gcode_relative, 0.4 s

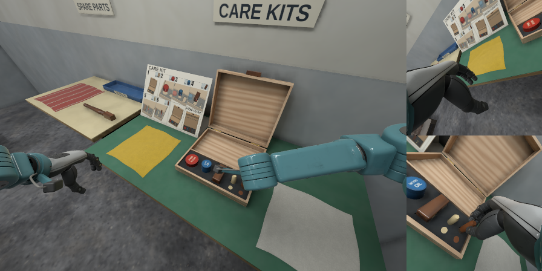R 437 -151 876, 0 0 -100, 87 -50 0, 9, tips 16 36 124, 24 61 125, 7 58 125. L 409 350 934, 0 0 -100, -100 0 0, 61, tips 15 -9 124, 24 -85 125, 6 -85 125. Base. Head 0 43. Camera 164 0 1336, 74 0 -68, 0 -100 0

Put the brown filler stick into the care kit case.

T1 G91 G1 X-0.7 Y-0.4 Z-8.6 A0.0 B0.0 C0.0 S0.0
T2 G91 G1 X0.0 Y0.0 Z0.0 A0.0 B0.0 C0.0 S61.7
